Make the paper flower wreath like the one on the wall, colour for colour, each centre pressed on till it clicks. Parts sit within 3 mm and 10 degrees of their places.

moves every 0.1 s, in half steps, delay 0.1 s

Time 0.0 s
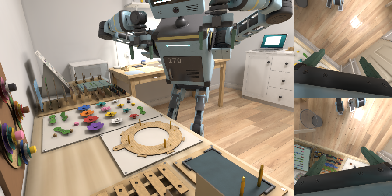C519 R487530505500600500588500453110e431486556 L569517439500600501589500454110e641481460

hold
B501501499
B502503498
B505506496
B508509495
B510512492
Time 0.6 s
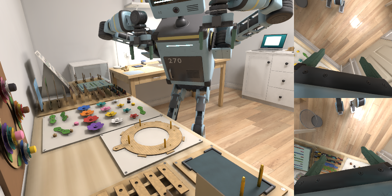C519 R487530504500600499588500453110e432486555 L569517438500600500588500453110e640481458

B512515490
B515518488
B518520487
B520523486
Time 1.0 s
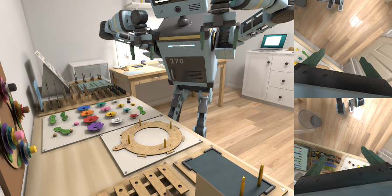C519 R488530499500600499587500450110e434486552 L568517430500600500587500451110e640481448

B521525484
B523528482
B525529481
B527531480
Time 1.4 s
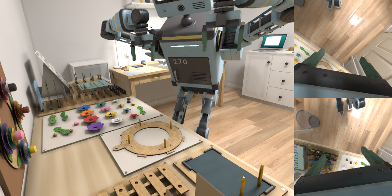C519 R489530490500600500584500446110e438486545 L566517417500600501584500446110e639481432

B529533478
B530535477
B531536476
B532537476
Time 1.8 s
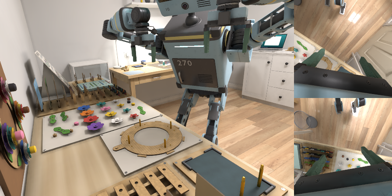C519 R490530477500600499581500441110e443486536 L562517400500600500581500441110e636481410

B533538475
B533538475
B534539475
B535540475
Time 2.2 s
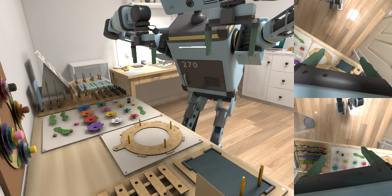C519 R491530463500600500576500435110e448486525 L557517381500600501576501435110e631481385

B534539475
B534538474
B534538474
B533538475
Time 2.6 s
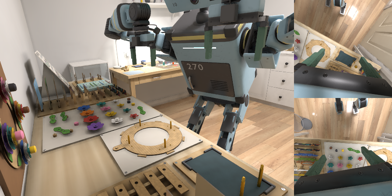C519 R490530448500600500571500429110e452486513 L550517361500600501571501430110e624481360

B532537476
B531536477
B530535477
B528533478
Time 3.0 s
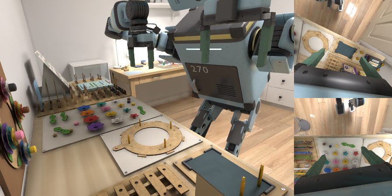C519 R488530434500600500566500424110e455486502 L541517343500600501566501425110e615481336

B527531480
B525529481
B523527482
B522526483
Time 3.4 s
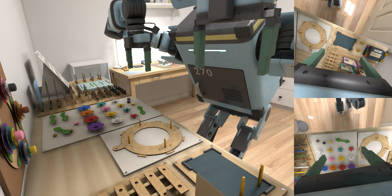C519 R486530422500600500561500421110e457486492 L533517328500600501561501421110e606481317

B520523486
B517521487
B514517489
B512514490
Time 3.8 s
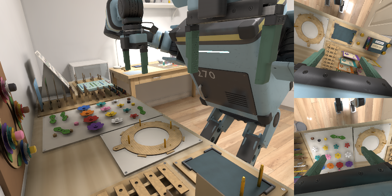C519 R483530413500600500557500418110e458486485 L526517317500600501557501418110e599481303

B510512492
B508509494
B505506496
B503503498
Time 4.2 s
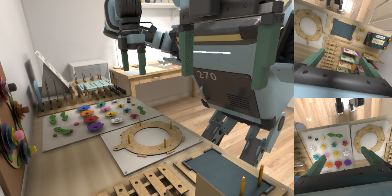C519 R482530409500600500555500416110e458486481 L523517312500600501555501417110e595481296

hold
hold
hold
hold
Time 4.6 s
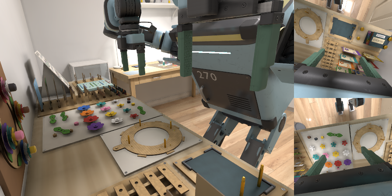C519 R482530409500600500555500416110e458486481 L522517311500600501555500416110e594481295

E497502
E481515
E459532
E444544
E450539
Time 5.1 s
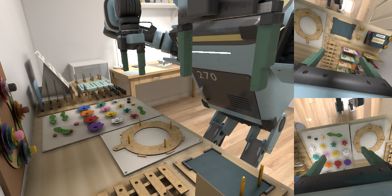C519 R482530409500600500555500416110e458486481 L522517311500600501555501416110e594481295

hold
hold
hold
hold
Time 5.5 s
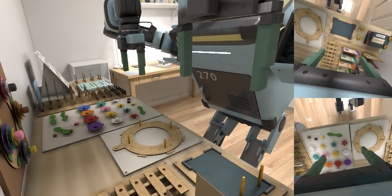C519 R482530409500600500555500416110e458486481 L522517311500600501555501416110e594481295

hold
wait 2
R502514507500504500500
R505532516500510500500
R510558528500518500500
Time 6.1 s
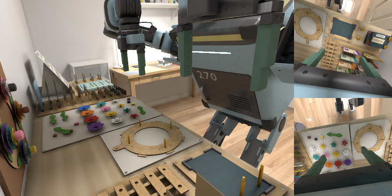C519 R482531409500600500554500416110e458487481 L522517311500600501555501416110e594481295

R511578537500526500500
R514592542500530500500e494540540
R516594543500530500500e497536535
R513586538500522500500
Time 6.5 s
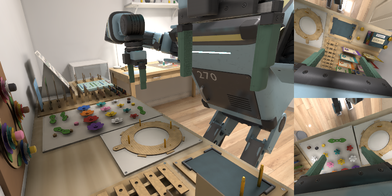C519 R485546417500600500538500408110e457494488 L522517311500600501555501416110e594481295

R510576528501516498500
R507554517
R503532509500502500500
R501514503
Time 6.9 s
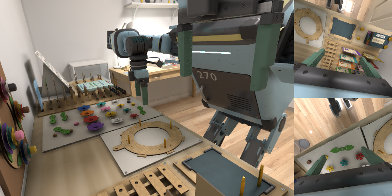C519 R487562423501600500526500403110e456502492 L522517311500600501555501416110e594481295

hold
hold
hold
R493510502500502500500
R489522503
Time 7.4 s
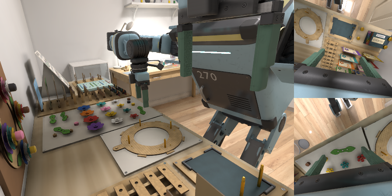C519 R487564423500600500526500403110e456503493 L522517311500600501555501416110e594481295

R491532501
R496534499
R498530499
R500524500e499506497
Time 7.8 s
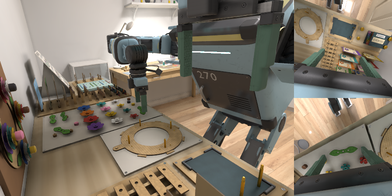C519 R485570423500600500525500403110e456506493 L522517311500600501555500416110e594481295

R500516500
hold
hold
R500502500500502500497
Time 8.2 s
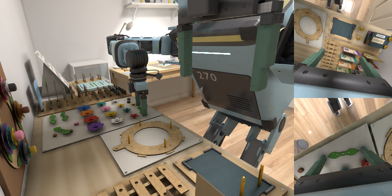C519 R485574423500600500525500403110e456507493 L522517311500600501555501416110e594481295

R500502500500500500496
R500502500500500500497
hold
R500502500500500500497
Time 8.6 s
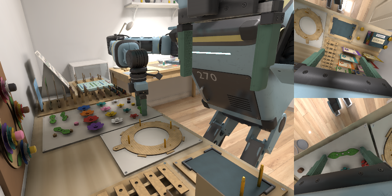C519 R485574423500600500525500403104e456507493 L522517311500600501555501416110e594481295

hold
R500502500500500500497
hold
hold
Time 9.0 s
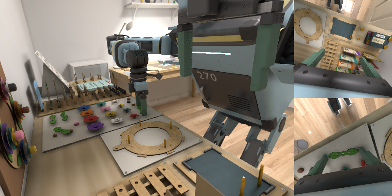C519 R485574423500600500525500403099e456507493 L522517311500600501555501416110e594481295

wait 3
R500466500
R501436498
R502442486500504500500
R507472471500510500500
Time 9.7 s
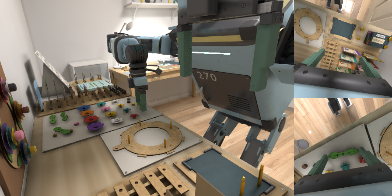C519 R485567423500600500525500403099e456504493 L522517311500600501555500416110e594481295

R513490454500518500500e492486445
R517496440500528500500e493484429 Le502492501
R519498435500534500500
R518502437500536500500
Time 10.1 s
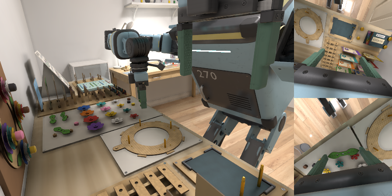C519 R488563414500600500512500401099e455500483 L522517311500600500555500416110e595480295

R516498436500536500500
R518500437500536500500
R519500435500536500500e509492432
R519502435498536499500e513494433
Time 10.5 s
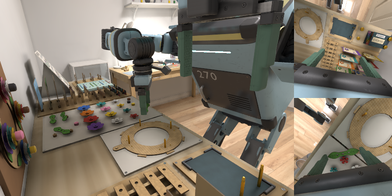C519 R491563400500600500484500401099e455500467 L522517311500600501555500416110e595480295

R519500435498536499500e514498437
R518498437500536500500e519494435
R516500436500536500500
R516502436499536502500
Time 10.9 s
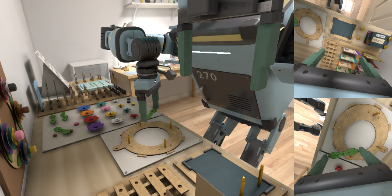C519 R495563386500600500458501409099e459498452 L522517311500600501555500416110e594481295

R519502435499536502500
R519500435500534500500
R518500437498534499500
R518500437498536499500
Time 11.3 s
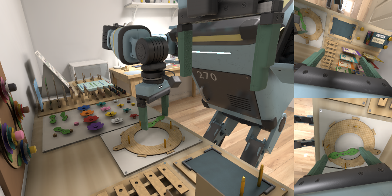C519 R499563372500600501436501423099e464499439 L522517311500600501555500416110e594481295

R518500437500536500500
R518500438500534500500
R514502450497528501500
R509502465497520501500
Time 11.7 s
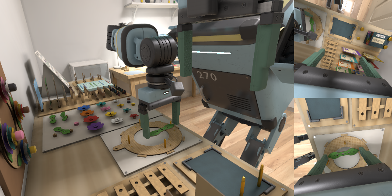C519 R503563358501600501418501443099e471500427 L522517311500600501555500416110e594481295

R504500482
R502500494500502500500
hold
R500500500
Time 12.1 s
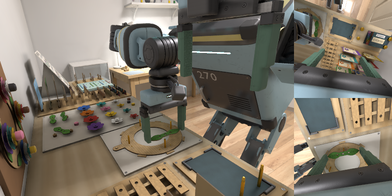C519 R504563353500600500413500451099e474500423 L522517311500600501555500416110e594481295

hold
R496506499
R496514499
R496518499
R499518497
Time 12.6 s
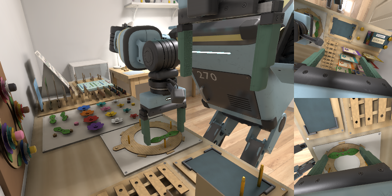C519 R504565353500600500413500451099e474501423 L522517311500600501555501416110e594481295

R501528498
R502536501
R502528501
R500514500
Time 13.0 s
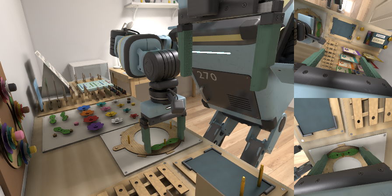C519 R504571353500600500413500451099e474504422 L522517311500600501555501416110e594481295

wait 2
R500500500
hold
R500500500500500500511
hold
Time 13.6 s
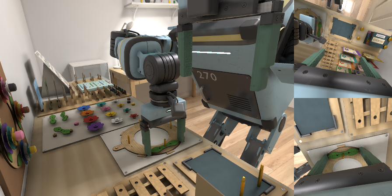C519 R504572353500600500413500451100e474505422 L522517311500600501555501416110e594481295

hold
hold
R500496500
R500470500
R497446501e500464506
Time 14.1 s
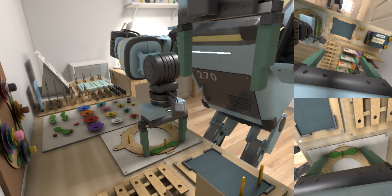C519 R504572353500600500413500451110e474505422 L522517311500600501555501416110e594481295

R484452510500496500500
R469474519500490500500
R448488532500480500500
R434494542500470500500
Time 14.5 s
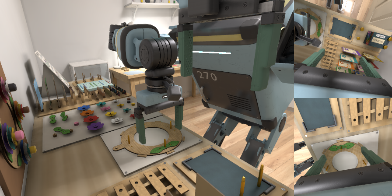C519 R500563355500600500415500448110e472499426 L522517311500600501555501416110e595481295

R426498548500466500500
R424500547500464500500
R425500545500462500500
R427500546500462500500
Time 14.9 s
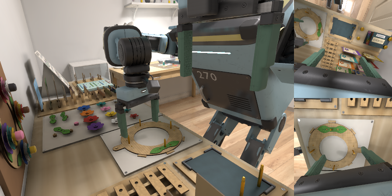C519 R485562365500600499430500429110e464500438 L522517311500600501555501416110e594481295

R427500546502464501500
R424500547502462501500
R425500545500462500500e482498555
R427500546500464500500
